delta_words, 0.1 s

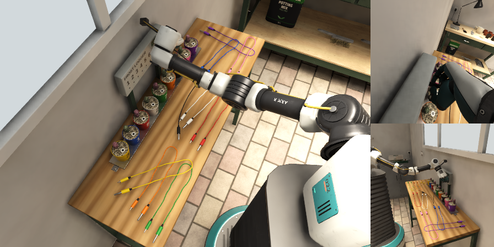R -93 873 881, -33 92 18, 48 0 88, 1, tips 12 35 105, 18 58 109, 6 45 63, -10 43 56, -22 42 51. Base. Camera 1064, -1 86 51, 100 1 0

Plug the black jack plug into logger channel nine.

R left 2 down 1 tipaway 0 open 12t503491501i499509499m500499504r500498503l500499502 B500500500
